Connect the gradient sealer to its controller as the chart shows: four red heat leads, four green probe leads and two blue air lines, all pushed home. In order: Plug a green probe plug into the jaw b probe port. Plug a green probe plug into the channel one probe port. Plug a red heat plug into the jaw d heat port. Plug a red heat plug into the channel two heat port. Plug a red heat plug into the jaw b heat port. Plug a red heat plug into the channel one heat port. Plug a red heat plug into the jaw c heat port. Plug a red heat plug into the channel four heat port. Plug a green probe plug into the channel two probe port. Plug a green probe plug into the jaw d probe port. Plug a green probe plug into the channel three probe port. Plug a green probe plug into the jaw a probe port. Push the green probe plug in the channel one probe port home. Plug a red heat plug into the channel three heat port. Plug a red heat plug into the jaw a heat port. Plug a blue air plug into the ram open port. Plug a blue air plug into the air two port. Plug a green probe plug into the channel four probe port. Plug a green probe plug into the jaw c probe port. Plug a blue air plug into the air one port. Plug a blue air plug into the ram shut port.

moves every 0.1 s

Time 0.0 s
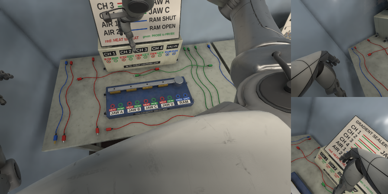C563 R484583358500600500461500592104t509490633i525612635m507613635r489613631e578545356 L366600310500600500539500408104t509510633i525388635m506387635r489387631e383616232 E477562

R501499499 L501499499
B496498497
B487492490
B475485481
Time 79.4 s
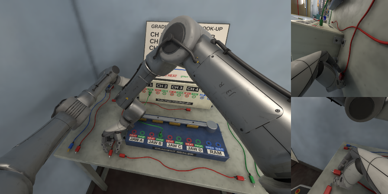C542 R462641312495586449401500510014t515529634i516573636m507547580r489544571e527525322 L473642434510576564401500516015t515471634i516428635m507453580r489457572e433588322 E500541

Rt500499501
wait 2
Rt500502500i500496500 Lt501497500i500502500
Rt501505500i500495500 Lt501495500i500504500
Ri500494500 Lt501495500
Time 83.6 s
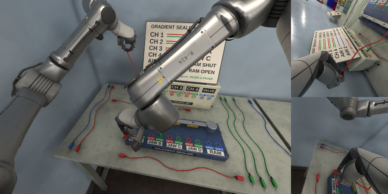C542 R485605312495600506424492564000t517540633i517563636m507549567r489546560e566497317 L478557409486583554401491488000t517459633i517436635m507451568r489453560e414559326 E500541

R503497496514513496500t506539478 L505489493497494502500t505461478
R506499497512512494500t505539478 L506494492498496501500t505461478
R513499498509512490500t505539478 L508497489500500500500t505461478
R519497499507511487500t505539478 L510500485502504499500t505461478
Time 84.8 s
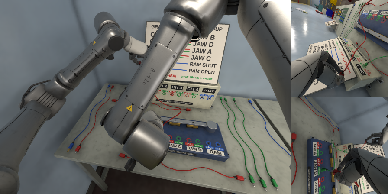C542 R516603315552581526457499590000t517540633i517563635m507549567r489546560e538492311 L495568391497581559400496500000t517459633i517436635m507451568r489453560e413575322 E500541

R539508506504510485500t505539479 L525541480502506498500t504461478
R538510506504509486500t505539479 L525544481502506498500t504461478
R537512506504508488500t505539479 L524545484502505499500t504461478
R535514505503507489500t505539479 L524546486502505499500t504461478
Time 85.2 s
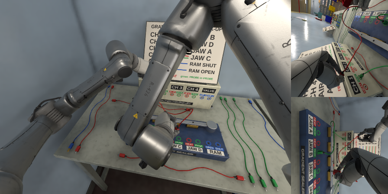C542 R535606318573565521471501596000t517540633i517563635m507549567r489546560e535498314 L507590383505578562401498510000t517459633i517436635m507451568r489453560e415590318 E500541

R534517505503507490500t505539479i510455471 L524547489502504499500t504461478
R531521505503506491500t504539479 L522546493502504499500t504461478
R527524505502505492500t504539479e507538520 L520544499501503499500t504461478
R521526504502503494500t504538479e510540520 L517538504501502499500t504461478
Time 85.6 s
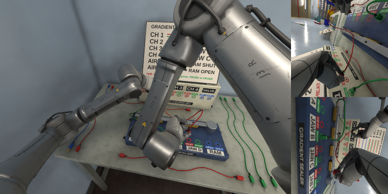C542 R549615320582554516480501598000t517540633i517563635m507549567r489546560e535511320 L516610381509577563401499515000t517459633i517436635m507451568r489453560e420602312 E500541

R515528502501502497500t504538479e502536513 L513530510501502499500t504461478
R507523500501501498500t503535482i509458475 L507520510t504461478
R502511499t504538479i510455471 L502508504t504461478
Rt504537481i510457473 Lt504461478
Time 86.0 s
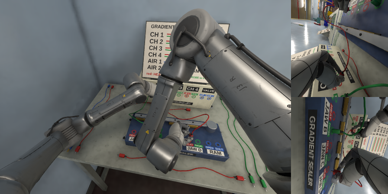C542 R553624320585551515482500598000t517540633i517563635m507549567r489546560e534522324 L520620384511577563401500517000t517459633i517436635m507451568r489453560e423606311 E500541

Rt502530486i507463479m500500499r500501499 Lt504461479
Rt501522491i506469485m500501498r500501498 L501498499t504461479
Rt500516495i505476490m500501499r500501499 Lt504461479
Rt500517494 Lt504461479
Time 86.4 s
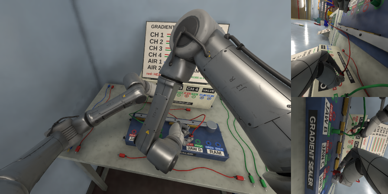C542 R553624321585551515482500598001t517538634i517562635m507549566r489547559e534522324 L520620384511576563401500517000t517459633i517436635m507451568r489453560e423606311 E500541

R500500499t500520493i504478491m500499501r500500501 L500499501t504461479
Rt501522492i504480491 L500499501t504461478
Rt501521492 Lt504461478
Rt501521493m500500501 Lt504461479
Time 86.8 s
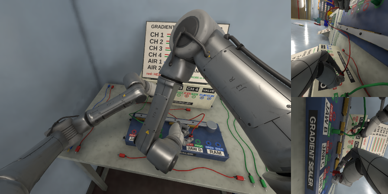C542 R553624321585551515482500598002t516537634i521561635m507549567r489547559e534522324 L520620385511576563401500517000t517459633i517436635m507451568r489453560e423606311 E500541

Rt501521493 Lt504461479
Rt502521493 Lt504461479
R500501499501500501500t502521492 L501499501t504461478
R500503499503500501500t502521492 L500500503500499500500t504461478
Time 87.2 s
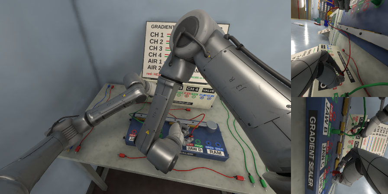C542 R553624321585551515482500598002t516537634i521561635m507549567r489547560e534523324 L520620385511576563401500517000t517459633i517436635m507451568r489453560e423605311 E500541

R500504499504500500500t503521492 L500500504t504461478
R500505499504500500500t503521492 L500500504t504461479
R500503499503500500500t503521493 L500499502t504461479
R500501500502500500500 L500499500t504461478
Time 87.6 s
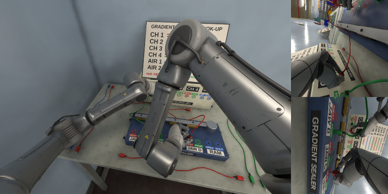C542 R553626321584551518482495598002t516537634i521561635m507549567r489547560e532527324 L520620387511577563401500516000t517459633i517436635m507451568r489453560e424605312 E500541

Lt504461478i510543472
Lt504461478
Lt504461479
Lt504461479
Lt503461479
Rt505522492 L500500498t503461479
